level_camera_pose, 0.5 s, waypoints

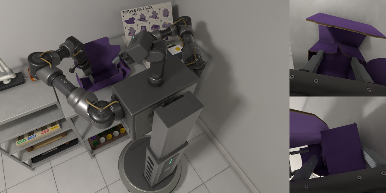R -150 1006 991, -73 69 1, 64 67 38, 110. L -343 1003 867, 12 99 6, -50 1 87, 72. Base. Camera 1091, 2 82 57, 100 -3 0
R463752498427569501564567538110 L414751467512599506450501587072 B500500500

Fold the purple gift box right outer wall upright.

R456748494428569501564567537068 L414753467513599505451502587072
